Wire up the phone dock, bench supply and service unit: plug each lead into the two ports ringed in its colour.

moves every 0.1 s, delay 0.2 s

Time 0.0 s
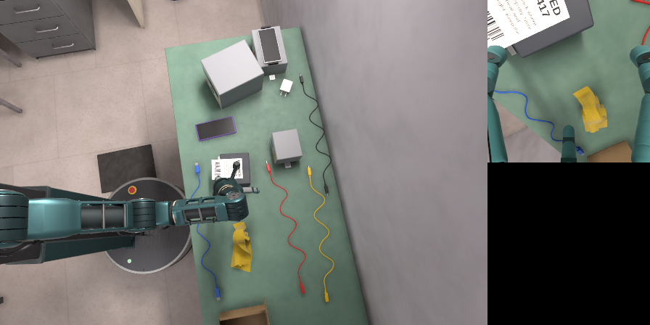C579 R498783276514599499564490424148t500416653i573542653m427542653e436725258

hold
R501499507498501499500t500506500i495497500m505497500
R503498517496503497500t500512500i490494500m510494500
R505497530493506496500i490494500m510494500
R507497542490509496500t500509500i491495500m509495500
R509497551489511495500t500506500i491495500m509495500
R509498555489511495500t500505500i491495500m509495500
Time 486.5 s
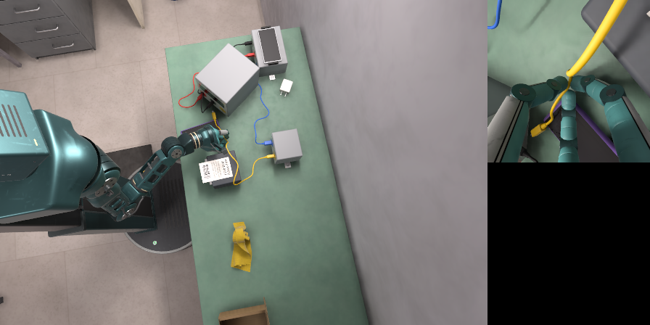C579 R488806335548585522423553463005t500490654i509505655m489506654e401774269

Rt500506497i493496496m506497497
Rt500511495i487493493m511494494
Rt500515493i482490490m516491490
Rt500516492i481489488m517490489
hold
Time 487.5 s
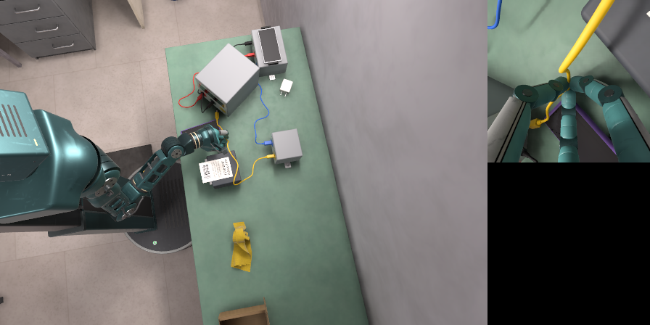C579 R488806335548585522423553463002t500492654i508505654m491505654e401774269

hold
R503489500501500499500
R507479499502500497500
R512472499502500495500
R516469500503500495500
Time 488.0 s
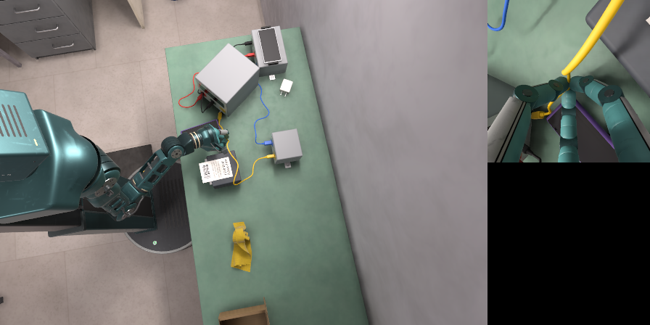C579 R489803335549584523424554464002t500492654i508505654m491505654e401774269

R520470503504500494500
R523473504503500493500
R525475505503500493500
R525477506504500493500
R522481505503500494500
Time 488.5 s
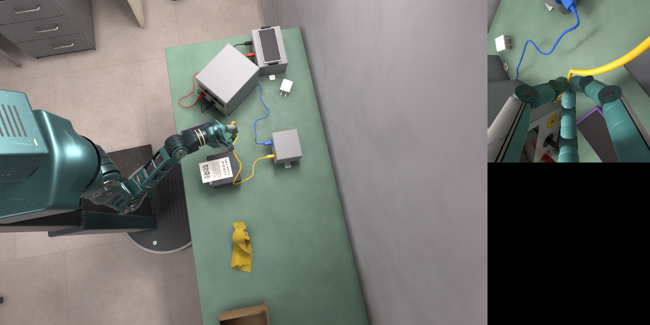C579 R499788336558577527431564467002t500492654i508505654m491505654e404776274

R517485504502500495500
R509491503
R503497501
hold
hold
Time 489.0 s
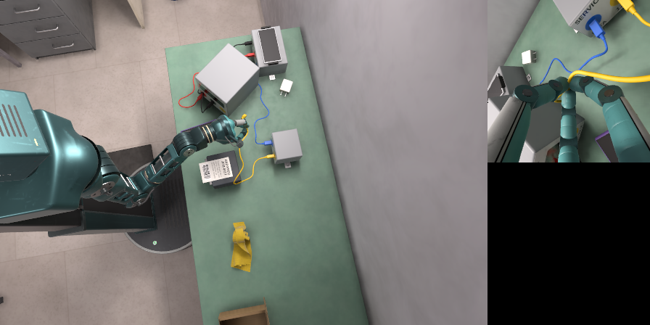C579 R508780338564571530436571469002t500492654i508505654m491505654e410776280

hold
hold
hold
hold
hold
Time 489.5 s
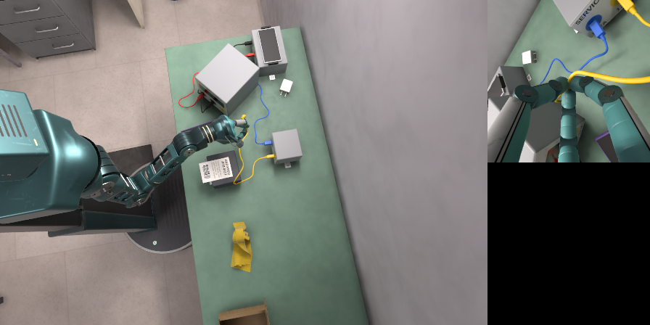C579 R508780338564571530436571469002t500492654i508505654m491505654e410776280

hold
hold
hold
hold
hold
hold
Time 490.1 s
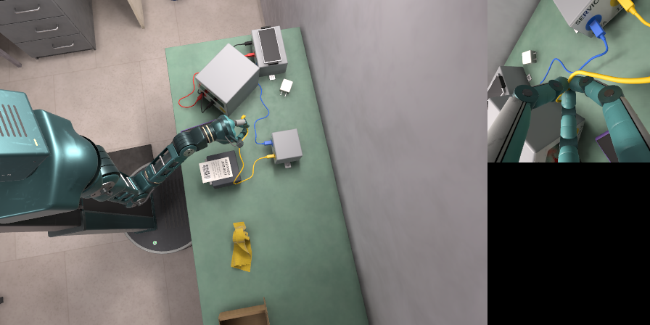C579 R508780338564571530436571469002t500492654i508505654m491505654e410776280

R500500500498500498500
R499499501495500497500
R499499501493499496500
R499498501493499495500
R499499502493499495500
R499500502493499495500
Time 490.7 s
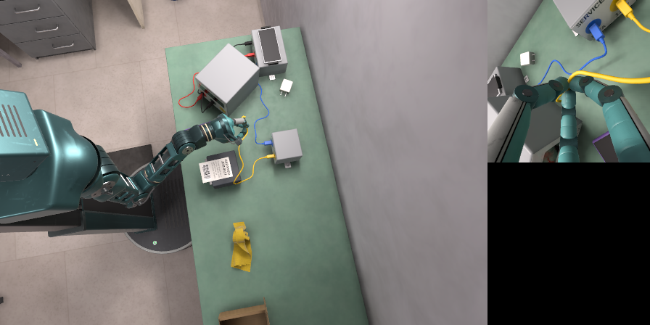C579 R508780338566570526439571465002t500492654i508505654m491505654e411776280

R500499502492499495500
R499499501492499495500
R499499501493499495500
R499500501493499495500
R499499502492499495500
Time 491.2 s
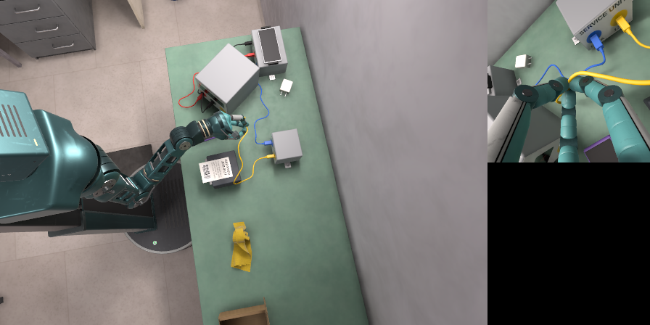C579 R508779339572567518446570453002t500492654i508505654m491505654e411776279

R500499502492499495500
R500499502493499495500
R499499501493499495500
R499499501492499495500
R499499501492499494500
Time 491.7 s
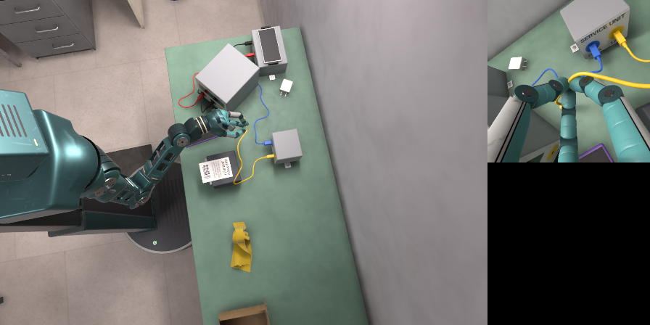C579 R508779339578562510453568443002t500492654i508505654m491505654e411776279

R499500501493499494500
R498501501493499495500
R499501501493499495500
R499501501493499495500
R498502501492499495500
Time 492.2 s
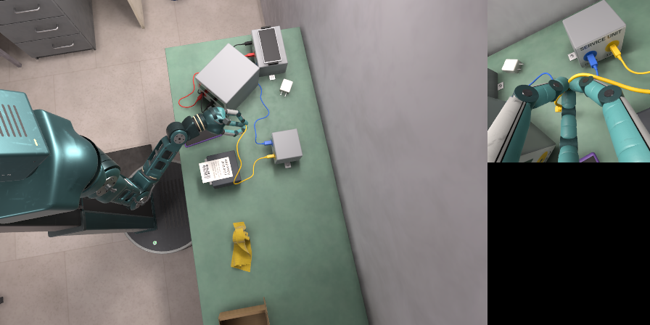C579 R507778340584555503461563433002t500492654i508505654m491505654e411776278

R497503501492500495500
R497503501493500495500
R498503501493500495500
R498503501493499495500
R497503501493499495500
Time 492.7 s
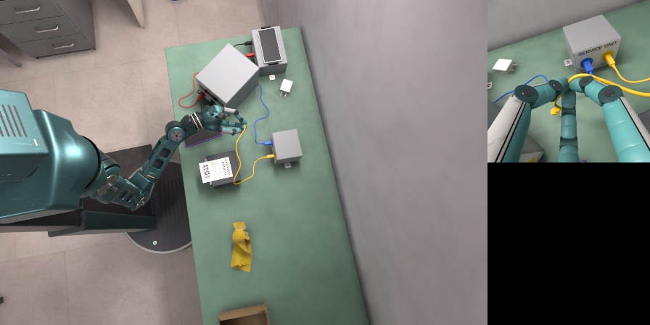C579 R507779340588547496467556424002t500492654i508505654m491505654e411776277

R497503501492500494500
R496504501492500494500
R493508500493500495500
R490512499494499495500
R486516497496499497500
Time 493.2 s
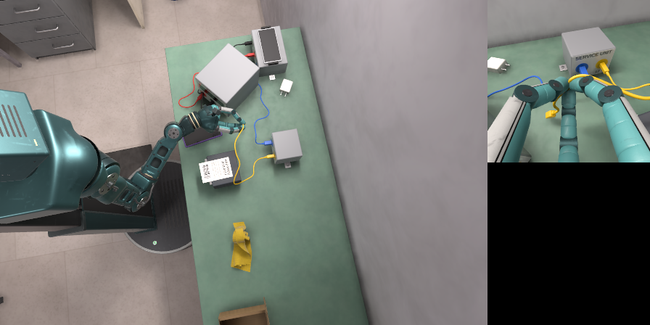C579 R505780340593537491473548416002t500492654i508505654m491505654e411776276

R483519496
R482518495
R481516494501500501500
R479516493502500501500
R479514492502499501500
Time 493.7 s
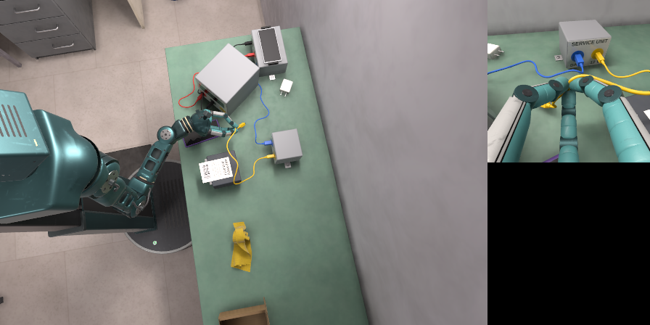C579 R497789339594532490476543413002t500492654i508505654m491505654e409776271

R481512493502499501500
R484510494502499502500
R491505496
hold
R500500500
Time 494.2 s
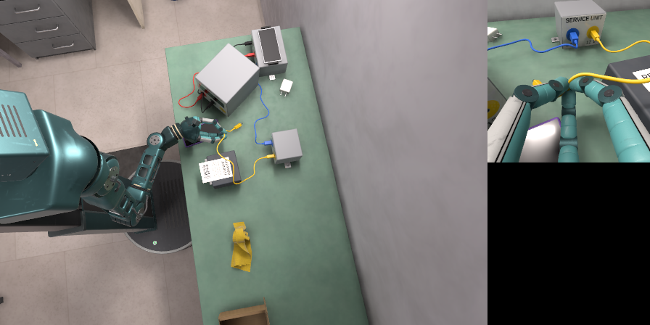C579 R487796336594534492476546414002t500492654i508505654m491505654e409774263

hold
hold
Rt500508495i489494492m510494493
Rt500495497i502501496m498501496
Rt500486498i511506498m490506498
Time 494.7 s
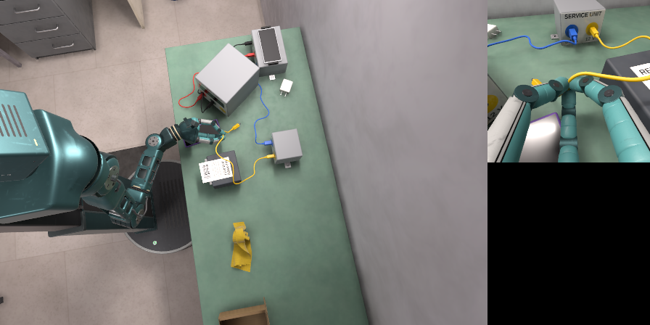C579 R486796335594535493476546415002t500492654i508505654m491505654e409774262

Rt500485499i513507499m489507499
Rt500487500i513507500m489506501
Rt500496501i509505500m495503501
Ri506504500
hold
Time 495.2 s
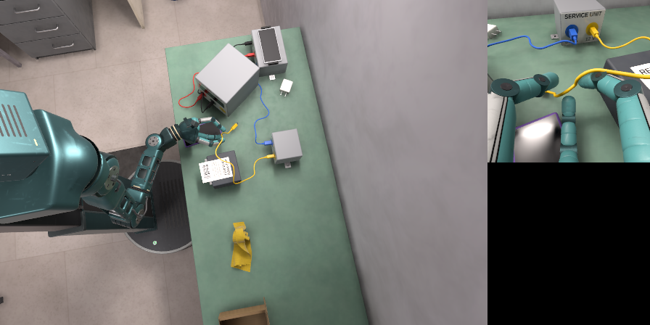C579 R486796335594535493476546415030t500476652i520512652m480511652e409774262

Rm501500500
Ri500500501
Ri498499501
Ri497498501
Ri496498500
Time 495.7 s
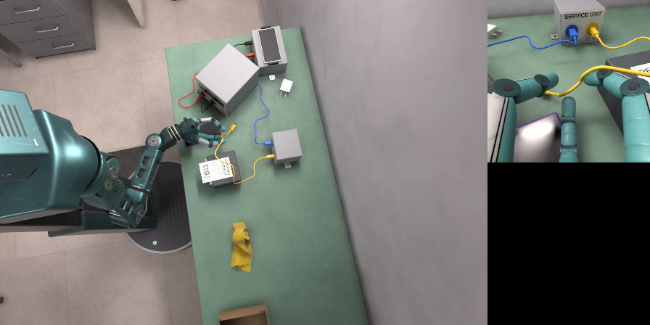C579 R486796335594535493476546415033t500477653i525514652m480512652e409774262

R499500500
R494498501i498499499
R489496501
R488495501502501501500i499499500
R489494501504501502500
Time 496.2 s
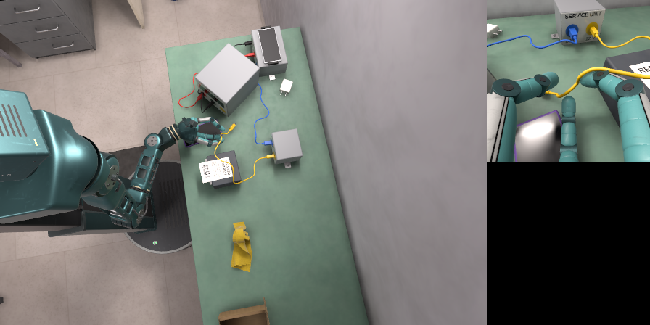C579 R484795335594535493476546415030t500477653i521512653m480511652e409774262

R494494501506501504500
R498495501508500506500
R500496501509500506500
R501496501509501506500
R502495501509501507500
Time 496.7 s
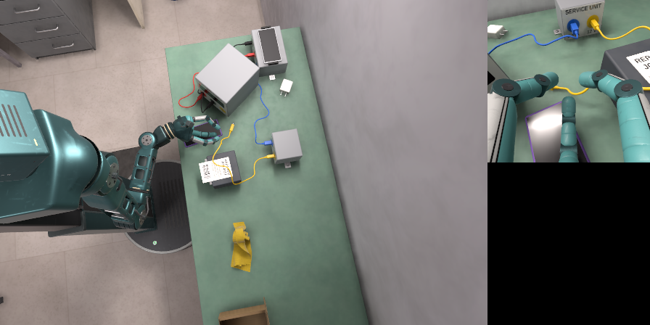C579 R481793336591541496472553420029t500477653i520512653m480511652e411773260

R502496502510501507500
R502496502510500507500
R501496502510500507500
R502496501510501507500
R502497502509501506500
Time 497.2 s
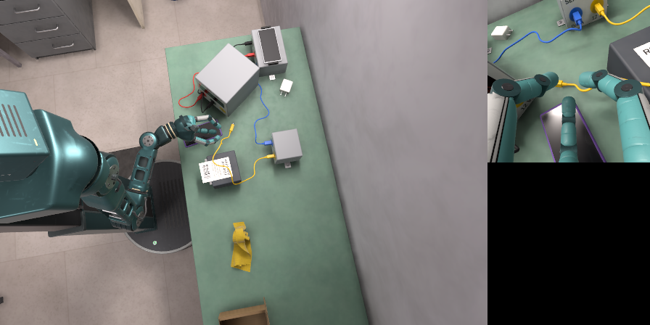C579 R481791337585553503464563431029t500477653i520511653m480511652e409773259

R503498502509501506500
R504500503510500507500
R505501503510500507500
R505502503509501506500
R505502503510501506500
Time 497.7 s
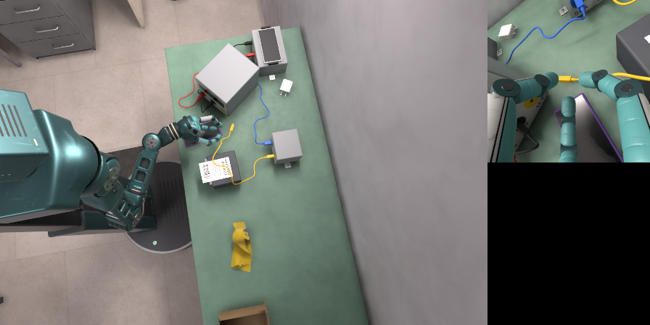C579 R483790339578561513455569444029t500477653i520511653m480511652e407773260

R506502503510501507500
R506503503509501507500
R505503504509500507500
R505503503510500506500
R505502503509501506500
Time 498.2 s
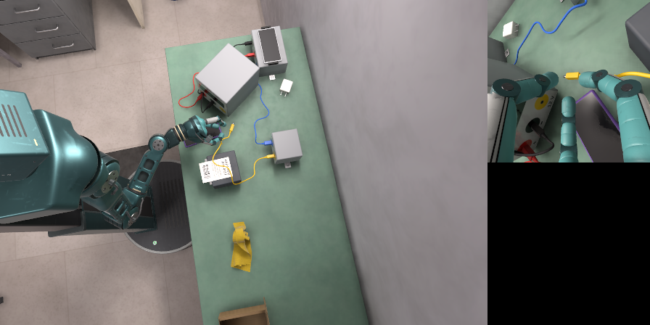C579 R486792341571567523446572457029t500477653i520511653m480511652e404773262

R504502502507501505500
R503501502506500504500
R502501501
R501500500501500501500
hold
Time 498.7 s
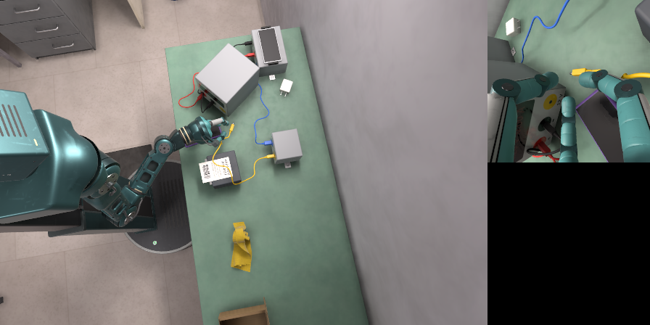C579 R488793342564569533439572468029t500477653i520511653m480511652e402773264

hold
R501501501501502497500
R503501503502503494500
R505499505505502492500
R508497506508500492500
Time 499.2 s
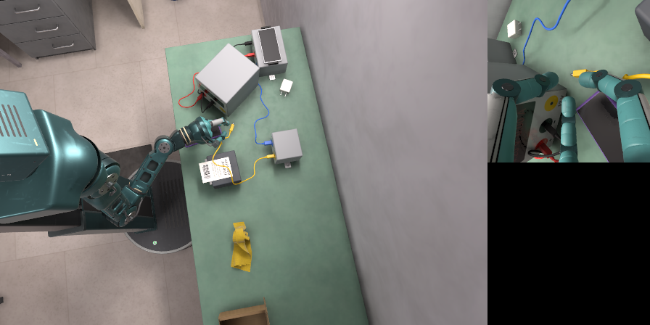C579 R488793343567567532440574470029t500477653i520511653m480511652e402773264

R511498507509494495500
R513500508508490498500
R512502506506487500500
R510502504503486501500
R507502501501486501500
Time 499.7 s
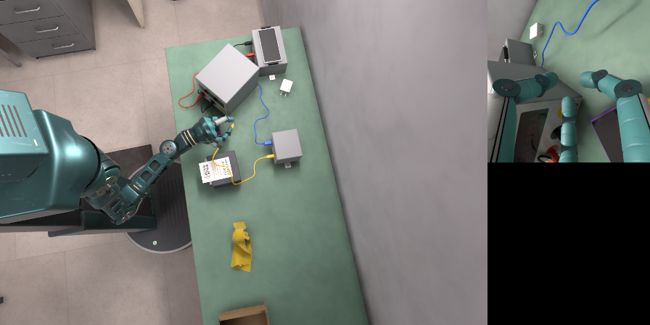C579 R494792347569556546450583476029t500477653i520511653m480511652e401774266

R504501498500485500500
R501502495499485500500
R498503492497486500500
R495507491494488501500
R493510491491490501500
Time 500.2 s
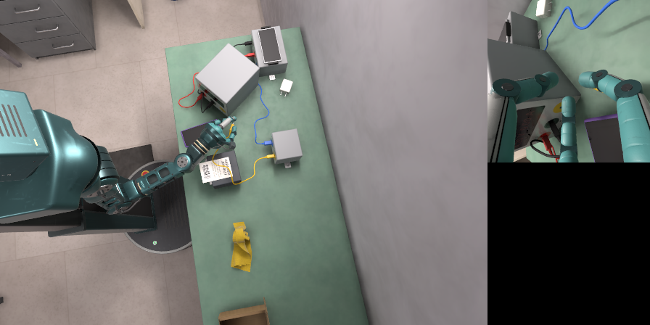C579 R496794346554556563457582463029t500477653i520511653m480511652e398774274

R492511493489494503500
R493509495488497504500
R495507497490498504500
R498504498493499503500
R499502499497500502500
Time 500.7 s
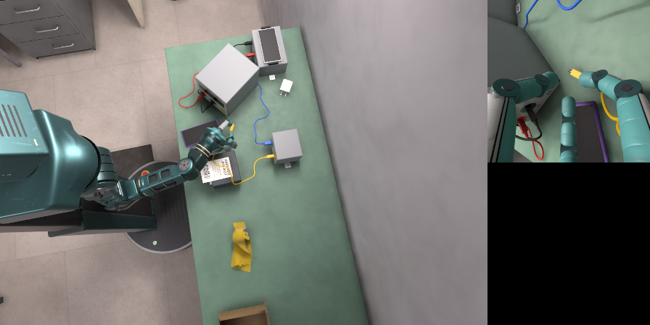C579 R492799342543569558459572444029t500477653i520511653m480511652e397775277

R500500500499500501500
R500500500
hold
R501501501
R505504505500499500500
R510506510500498500500
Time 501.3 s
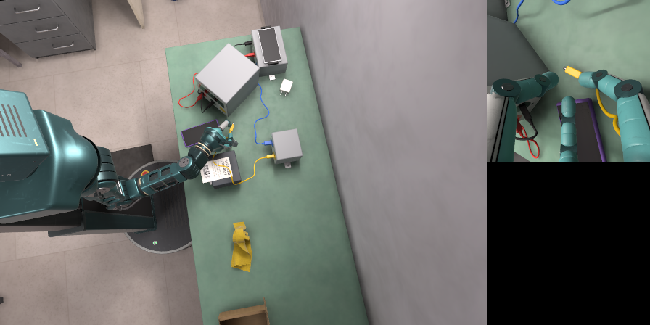C579 R491800341540573555457568441029t500477653i520511653m480511652e398775277

R512507512
R511508511500498500500
R507509507
R503509503
R500509500
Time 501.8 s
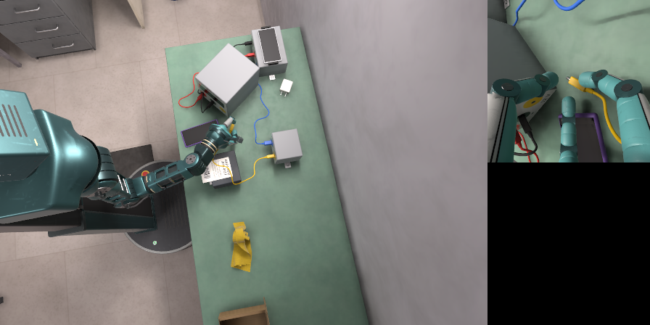C579 R496803346539573556459568440029t500477653i520511653m480511652e405776279

R500509499
R500510499
R500508500
R500505500
Rm498501501
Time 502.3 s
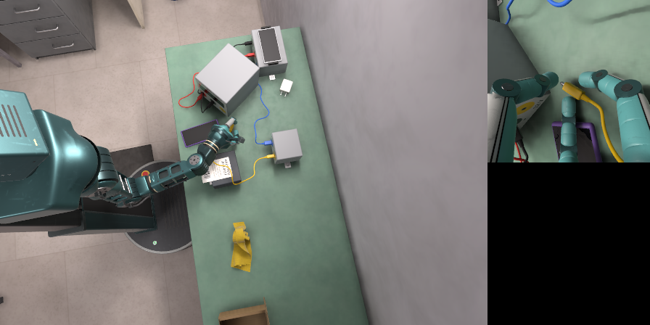C579 R497808347539573556459568440029t500477653i520511653m481511652e406776280

Ri501501500m497502501
hold
Rt500502500i499500500m499501501
Rt500506500i497498501m503498501
hold
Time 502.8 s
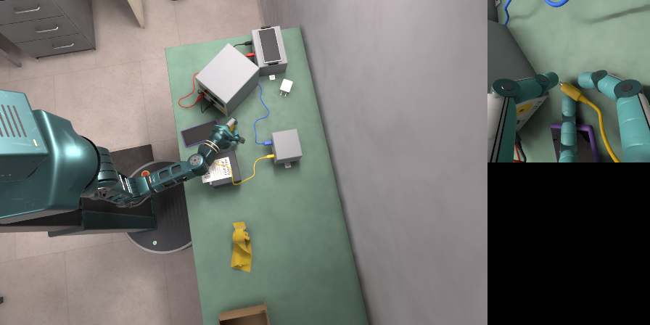C579 R497809347539573556459568440027t500477653i519511652m482510652e406776280

Rt500506499i496498500m504498500
Rt500505500i496498500m504497500
Rt500503499i497498499m503498499
Rt500514493i483490490m517490489
Rt500525483i469482474m531482474
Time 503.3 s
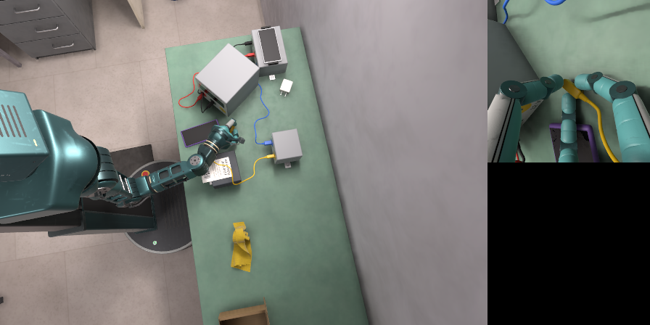C579 R497809346539573556459568440016t500484652i514508652m486508652e406776280

Rt500528479i464479466m536479465
Rt500517488i466480469m535480467
Rt500514490i464479464m539478461
R500502500t500514491i462478461m541477457
R500503501i461479460m541477456
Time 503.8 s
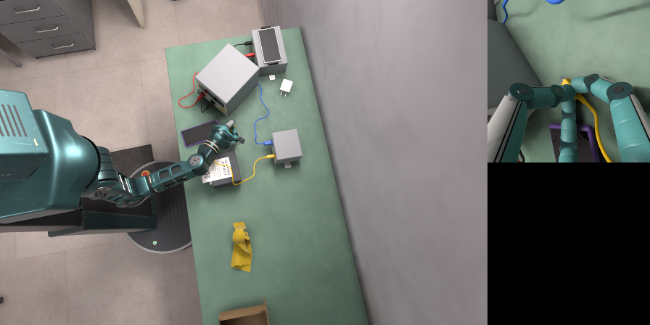C579 R497809347539573556459568440001t500501643i510506650m488507651e406776280

Ri461479460m541477456
R500504501500500501500t500513491i461479460m541478456
R500505501t500512492i462480461m541478457
Rt500511493i462480462m541479458
Ri462481462m541479458
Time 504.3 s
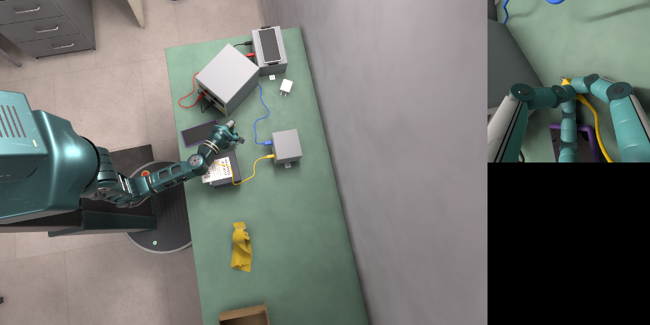C579 R497809347539573557459569440001t500501643i510506650m489507651e406776280

R500504502t500510494i462481462m541479458
Ri462481462m541479458
Rt500509495i462482463m541480458
Ri462482463m541480458
Rt500508496i462482463m541480458
